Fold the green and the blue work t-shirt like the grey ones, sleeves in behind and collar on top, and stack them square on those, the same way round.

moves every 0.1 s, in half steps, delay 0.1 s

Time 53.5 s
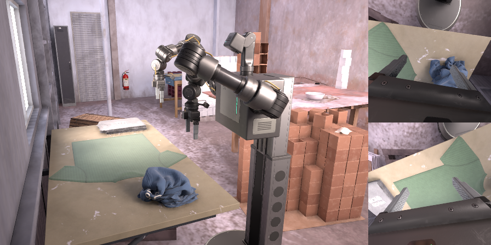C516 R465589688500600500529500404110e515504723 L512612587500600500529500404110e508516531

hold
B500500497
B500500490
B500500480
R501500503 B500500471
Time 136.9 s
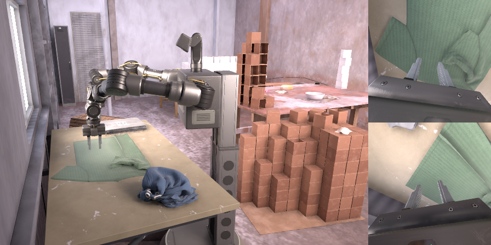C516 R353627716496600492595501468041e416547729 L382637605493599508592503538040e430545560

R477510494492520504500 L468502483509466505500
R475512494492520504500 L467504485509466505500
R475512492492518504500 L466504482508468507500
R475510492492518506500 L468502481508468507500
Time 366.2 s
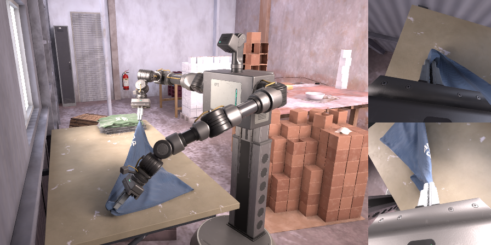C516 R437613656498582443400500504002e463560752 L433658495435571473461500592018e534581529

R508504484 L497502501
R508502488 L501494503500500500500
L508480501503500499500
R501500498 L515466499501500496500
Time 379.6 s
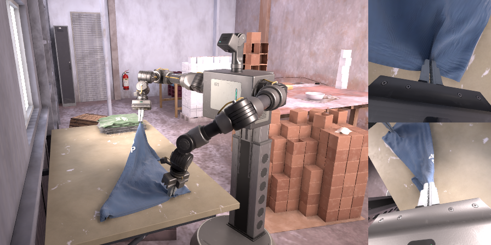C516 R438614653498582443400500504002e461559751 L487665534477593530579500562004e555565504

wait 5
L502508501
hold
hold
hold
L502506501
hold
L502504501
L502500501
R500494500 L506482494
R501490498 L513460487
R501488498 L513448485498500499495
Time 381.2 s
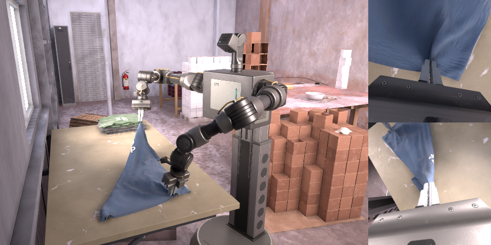C516 R438613653498582443400500504002e461559751 L488662533477593530579500562004e557561503

R498488499 L513444485
R498488499 L513444487
R498488499 L511446487
R498488499 L511446487
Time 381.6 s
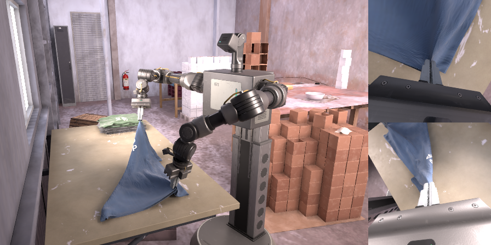C516 R438611653498582443400500504002e461558750 L491650530477593529579500562003e561553501

R498488499 L513446487
R498488499 L513444487
R498488499 L511444487
R498488499 L512446489
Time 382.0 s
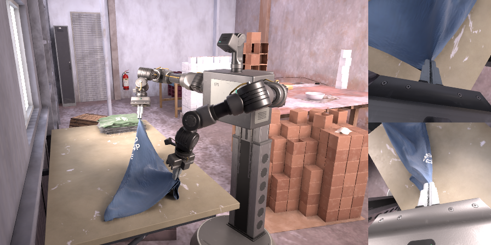C516 R437608653498582443400500504002e461557750 L493638527477593529579500562003e566545499

R499488497500498500500 L513446487
R501484496500496500500 L515448488502498501500
R503480492500494500500 L517450487504496501500
R503476491500492500500 L519452487504496501500
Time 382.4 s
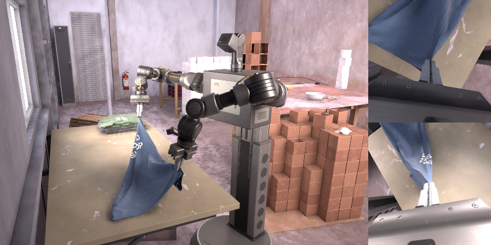C516 R437605652499582443400500502002e460555749 L496627525476593529578500563003e573538497

R503476491500492500500 L517450487504496501500
R501476490500492500500 L517452487504496501500e533470496
R501476490500494500500e494478492 L517450487503494503500
R503478491500494500500 L519450487503494503500
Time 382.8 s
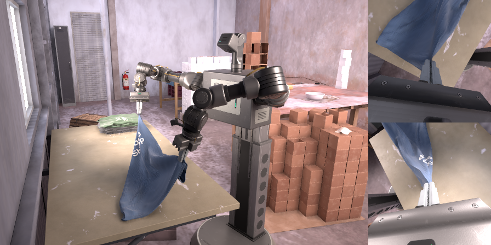C516 R437600650503582443400500496002e458552746 L500616522474591531576500565003e580532496

R503476491500492500500 L519450487504496501500
R503478491500492500500 L520452485504496501500
R501478492500492500500 L517452487504494501500
R501478492500492500500 L517450487503494503500
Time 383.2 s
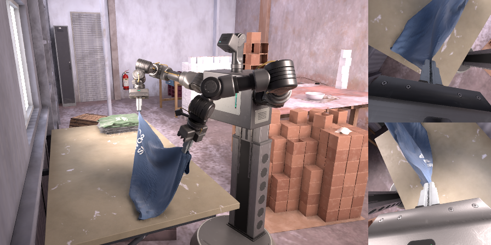C516 R438595648506582443400500490002e457548744 L504605519471590532573500568003e588528496

R503476491500492500500 L521450488501494503500
R509470484500492500500 L530454485501494503500
R516466476500492500500 L537458483504496501500
R518466472500492500500 L542458480504496501500
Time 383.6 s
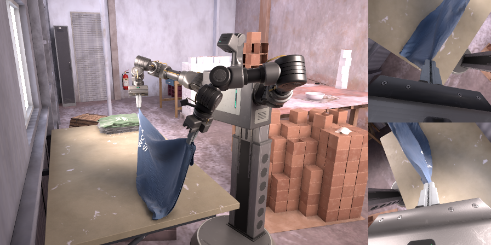C516 R439589645509582443401500484002e455544741 L509595516467589532570500571003e597524495

R518466472500492500500 L542458480503496503500
R518464472500492500500 L542458480503496503500
R517464474500490500500 L542458482503496503500
R517466474500490500500 L540458482501496503500e549486506
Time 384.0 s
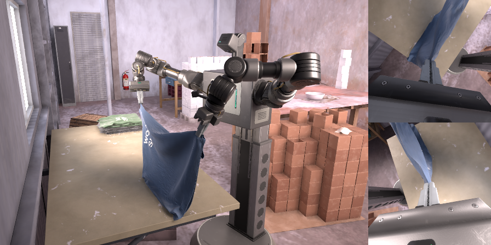C516 R443582639513582444402500478002e452537735 L519585511464587533568500573003e609523495

R517466474500492500500 L540458482502494501500e546486507
R517466474497492501500 L542458482504494501500e544490506
R517466474498490499500 L542458480503496503500
R517466474500492500500 L542458480503496503500
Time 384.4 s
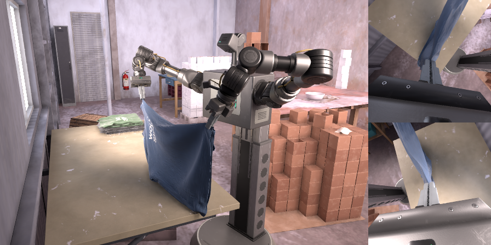C516 R447574633516582445404500471002e451531730 L528576508461586533565500576003e620520496

R515464473500492500500 L540458482504496501500
R510460476500492500500e502464475 L533458488502496501500
R505456478500494500500 L527456496501496503500
R502454480500494500500 L523454499501496503500
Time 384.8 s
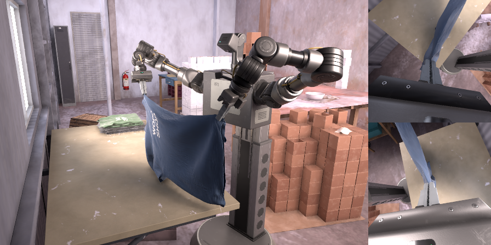C516 R450566627520582446406500466002e451524725 L536567504459585534563500578003e627519498

R502454482500494500500 L524454497501496503500
R500456481500494500500 L524454497503496503500
R502456480500494500500 L524454497
R502454480499494502500 L524456497502498501500
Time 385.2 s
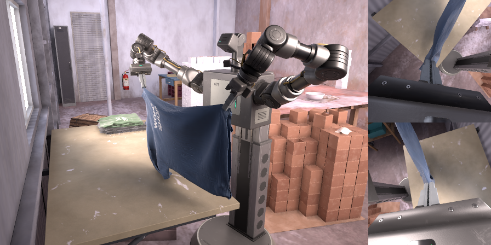C516 R450556623522582447408501462002e451518719 L541557504456583534560500580003e631517501

R502456482499494502500 L521458499502496501500
R501474490 L513474500
L504490499
R498500499
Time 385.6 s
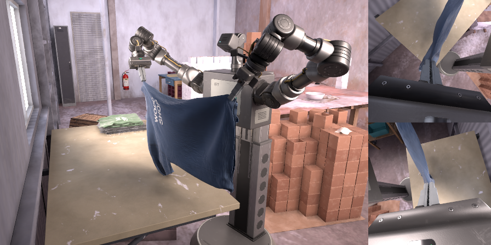C516 R451549620523582448409500459002e452513715 L545550503455582534559500581003e632514502

hold
hold
hold
hold
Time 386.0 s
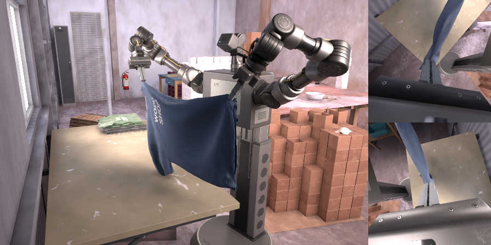C516 R450549620523582448409500459002e452513715 L545550503455583534559499581003e632514502

hold
R499500504
R496500507 L503498497501498503500
R495498509 L506498496
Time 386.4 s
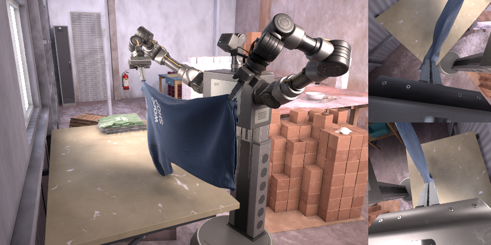C516 R450549620523582448409500459002e452514715 L545550503455582534559499581003e633515502

R495498509 L506498494
R492498510 L506498494
R492500510 L504498493
R492500510 L504498495
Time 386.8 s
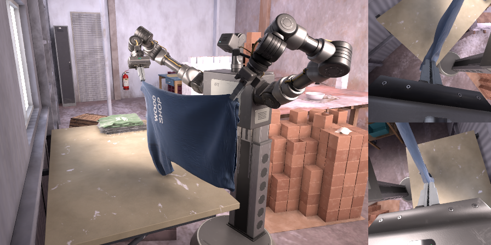C516 R449549622523582448409500459002e452514716 L546549502454582534559500581003e633515502

R492500510 L504498495
R494498511 L506498494
R494498511 L506498494e504494506
R494500511 L506500494
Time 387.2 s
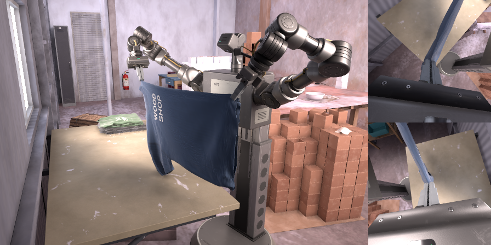C516 R447549624523582448409500459002e453514717 L547549501454582534559500581003e634514503

R492500510 L504498495
R492500510500502500500 L504498495
R492500510 L504498493
R492498510 L506498494499500502500
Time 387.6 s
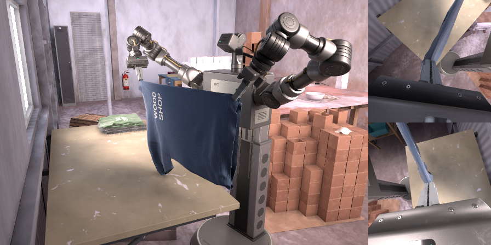C516 R446549626523582447408500460002e453515719 L548549499454582534559500581003e634514503

R503498497 L499500504500500500500
hold
hold
hold
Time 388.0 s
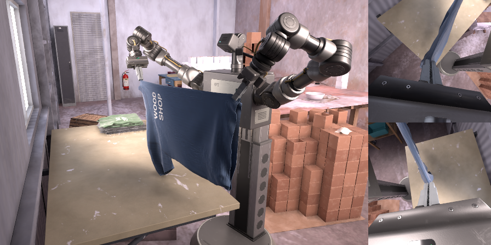C516 R446549626523582447408500460002e453515718 L547549500454582534559500581003e634514503

hold
hold
hold
B499500499
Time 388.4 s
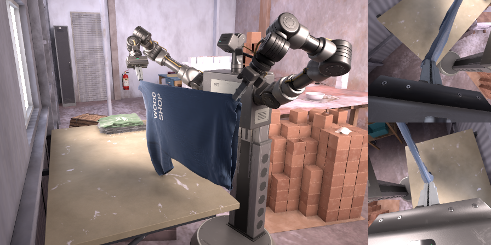C516 R446549626523582447408500460002e453515718 L547549500454582534559500581003e634514503

B494500490
B484500473
R502498507 L503496505 B473501455
R506496515 L505492510497500501500 B465502444
